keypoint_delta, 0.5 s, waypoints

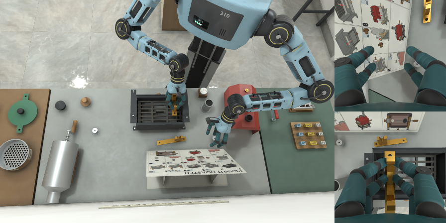R 112 995 407, 1 86 -50, -100 -2 -4, 5, tips 18 -10 130, 19 11 131, -19 10 131, -19 -11 131. L 294 1007 244, -22 87 -44, -9 43 90, 56, tips 19 36 131, 19 -36 131, -19 -36 131, -19 36 131. Base. Camera 2026, 7 93 35, 100 -8 0

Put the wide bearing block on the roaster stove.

R572529500495501502505502502t500526485i500460470m500461471r500537472 L501500500499502504500498496t500500500i500500500m500500500r500500500 B500500500
